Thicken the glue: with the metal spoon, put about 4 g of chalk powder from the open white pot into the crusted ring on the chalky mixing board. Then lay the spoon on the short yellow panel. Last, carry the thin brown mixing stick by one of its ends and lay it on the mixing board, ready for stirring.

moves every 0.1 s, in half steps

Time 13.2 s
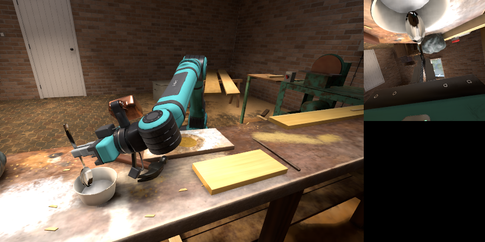C523 R436565347406533510488497401008

R492526507498500488500
R485520506493500476500
R481512506493500467500
R479512507490500462500
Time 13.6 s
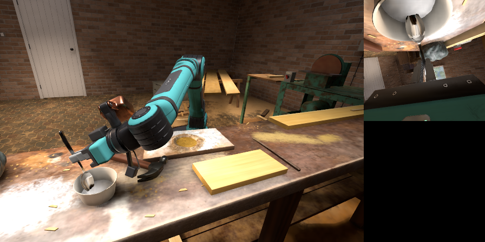C523 R432570348413548509488496401008

R482512508490500457500
R483514507490500457500
R485516506490500457500
R491518505489500460500
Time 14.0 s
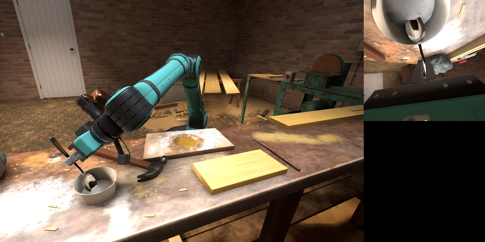C523 R429573349429570505486493401008

R496520505489500460500
R502518503490500462500
R504518503490500466500
R509516500493500472500
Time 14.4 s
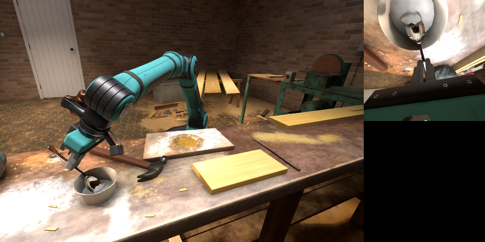C523 R429578349447585500484491402008

R513510499494500478500
R517508497495500482500
R520506498497500486500
R520504498498500488500
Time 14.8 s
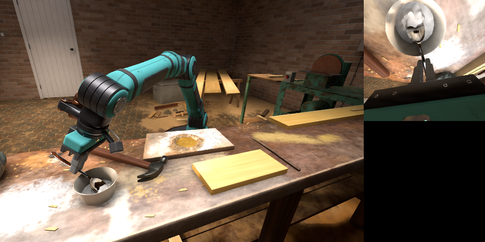C523 R432580348457590498483490402008

R515502498497500486500
R510498501496500484500
R502494503494500481500
R497494504493500474500
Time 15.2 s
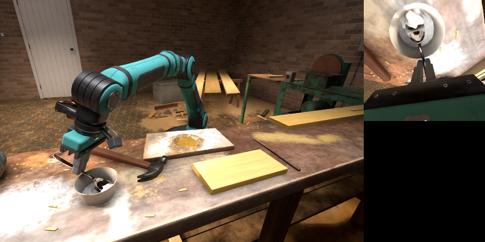C523 R434580348465594496482489402008

R493496504491500468500
R491498505491500464500
R493498504490500462500
R493492504490500462500
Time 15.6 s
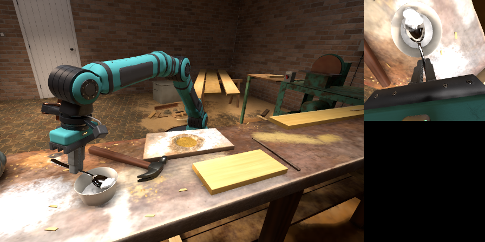C523 R432580348486599491480488403008

R495488503490500462500
R497482504490500462500
R500478504491500464500
R500476504493500467500
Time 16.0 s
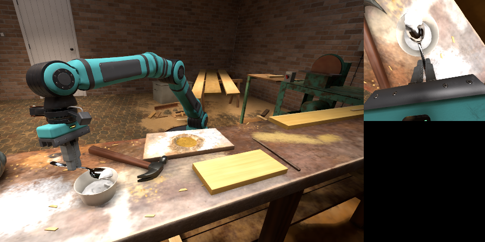C523 R432578349513598484476488404008

R501478502494500473500
R501484502496500484500
R503490501498498492500
R504494503
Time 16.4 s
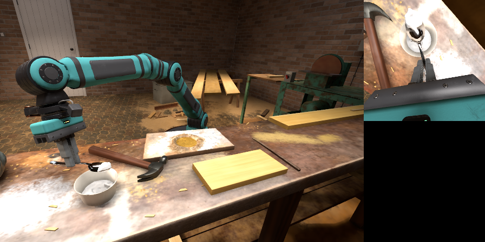C523 R432575348522596482475488404008

hold
hold
hold
hold
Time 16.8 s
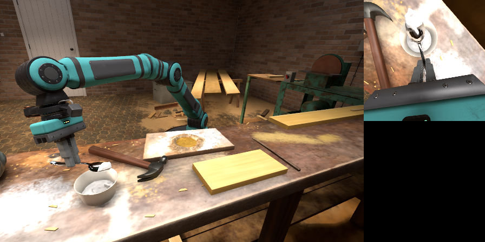C523 R432575349523596483476488404008

R507496508
R514496517500496500500
R526494529498490501500
R535494542498486501500
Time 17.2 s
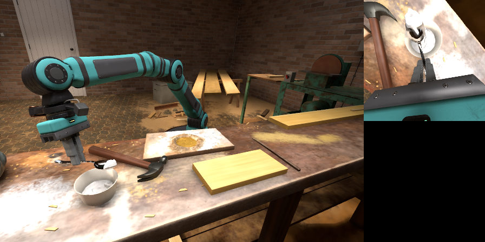C523 R435576352523596483480488403008

R549494555499482503500
R560494567501478502500
R569492574501474502500
R572492579501472502500
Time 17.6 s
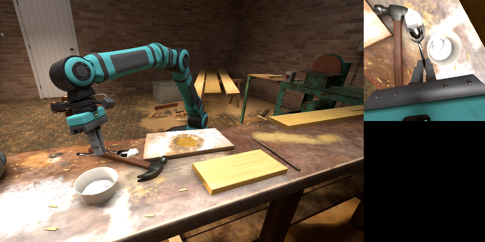C523 R446575364524596487494488401008

R574494578501472502500
R576494579499472503500
R576494579499472503500
R577494580499474503500
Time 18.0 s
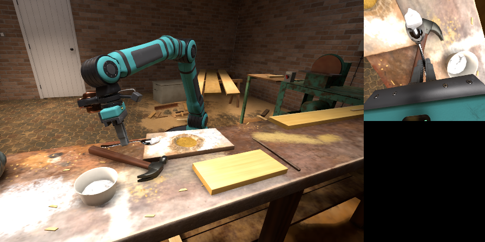C523 R458575377525596490510487401008

R576498581500478504500
R573504581501482506500
R570506580499486510500
R565510578499490510500
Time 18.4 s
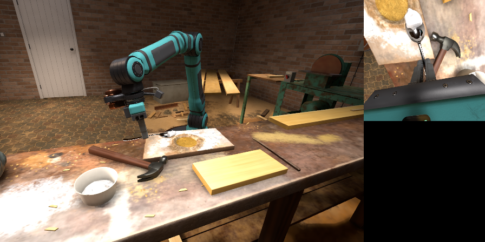C523 R473576393521598493524488404008

R555512574497494511500
R547512563497498511500
R534508548499498510500
R522504531499500507500
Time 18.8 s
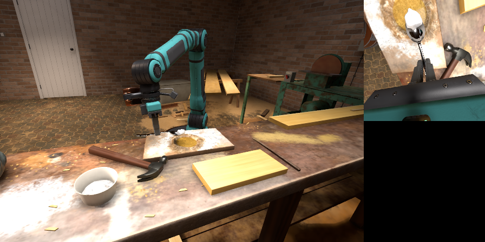C523 R481579404514599491527488404008

R512502516
hold
hold
hold
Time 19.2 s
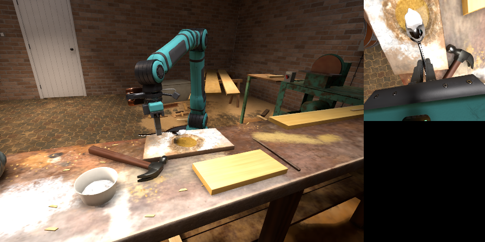C523 R482579405513599491527488404008

hold
hold
R502492503497500506500
R504486503496500514500
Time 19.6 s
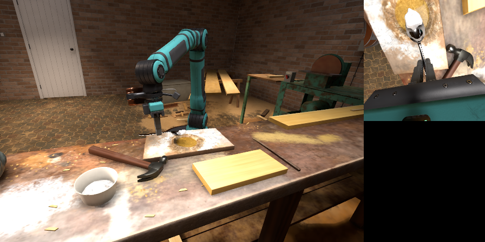C523 R482579405513599491527488404008

R509478504491500525500
R512472505488500536500
R517464506487500546500
R520462507487500551500
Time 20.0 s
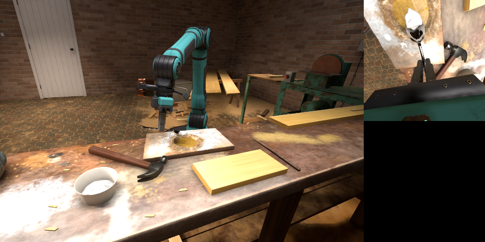C523 R484575406492599485529488405008

R525460507485500552500
R525462509484498550500
R528460509484498550500
R529462511487500551500
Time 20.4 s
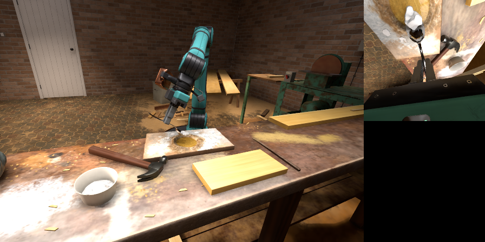C523 R489567407457587475534490407008

R532466512487500551500
R535468513486500549500
R536470512486500549500
R539472512486500549500
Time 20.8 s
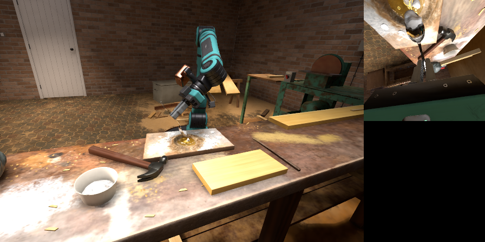C523 R495562409432566469536494407008

R541478511485500552500
R542482513484500550500
R544486512485500547500
R539488512488500544500
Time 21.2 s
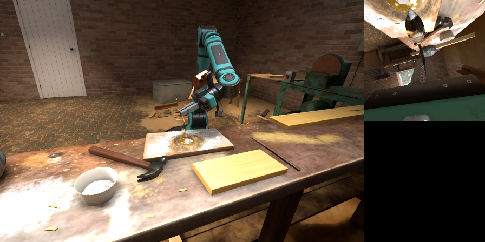C523 R503559411415538463538496408008

R531492510492500534500
R520494507495500524500
R510496506
R502498503498500505500
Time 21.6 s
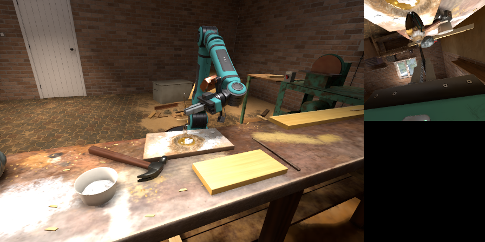C523 R507558412411525462539499408008

hold
R501498502
hold
hold
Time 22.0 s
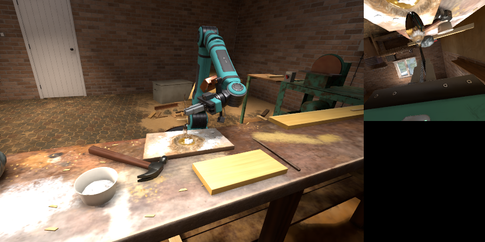C523 R507559412411524462539499408008

hold
hold
hold
hold
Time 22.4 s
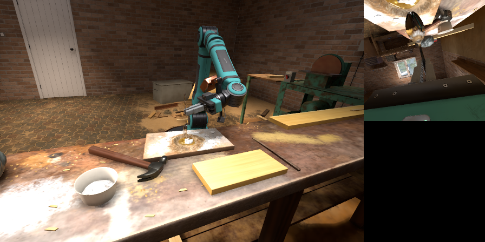C523 R507559412411524462539499408008

R499498503
hold
hold
hold
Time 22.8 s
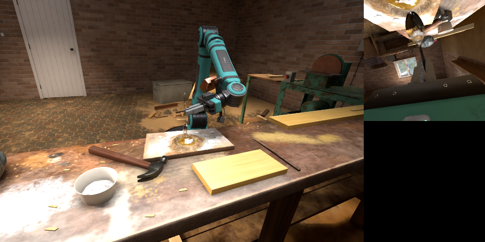C523 R507559412411524462539499408008

hold
hold
hold
hold
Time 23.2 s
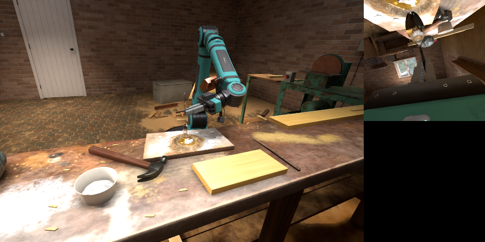C523 R507559412411524462539499408008

hold
hold
hold
R498488501502500495500
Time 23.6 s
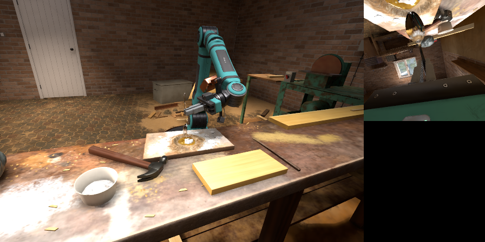C523 R507559412411524462539499408008

R498476501504500486500
R499460498508500473500
R505452493511500462500
R523464471516500450500
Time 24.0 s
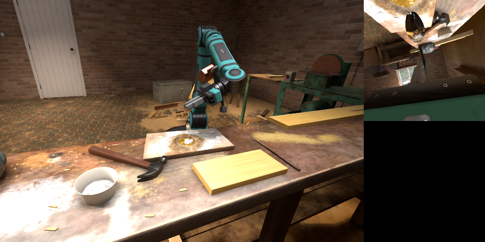C523 R507552411417543464538497408008

R546486447522500442500
R565510424527500437500
R577524416526500435500
R582536417526498435500
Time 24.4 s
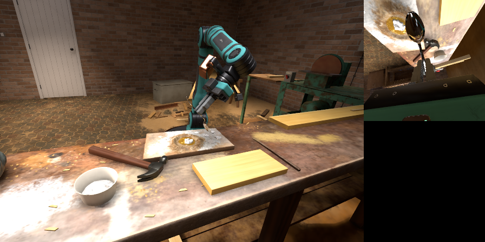C523 R519554397441577475536497407008

R588540421527498434500
R594546422527498434500
R599550424527500434500
R599556431527500437500
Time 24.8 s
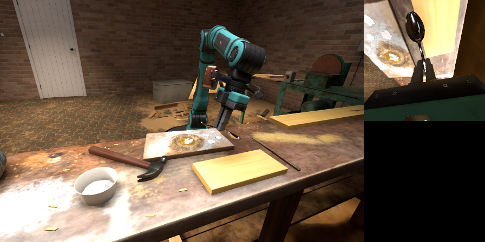C523 R535562384473596488537499407008

R594562438526498440500
R574570456522498449500
R552578473517500461500
R528576489511500471500
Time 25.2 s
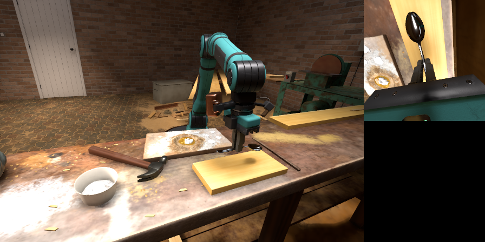C523 R550577374509600503537500407008

R516570496509500479500
R509558500507500484500
R507546501505502488500
R504526503
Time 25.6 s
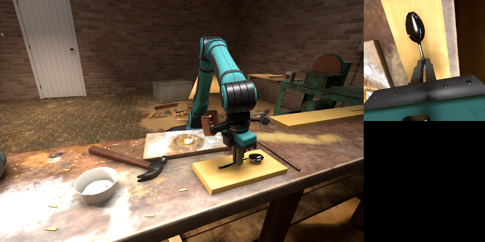C523 R552587373518598507537500407008

hold
hold
hold
hold
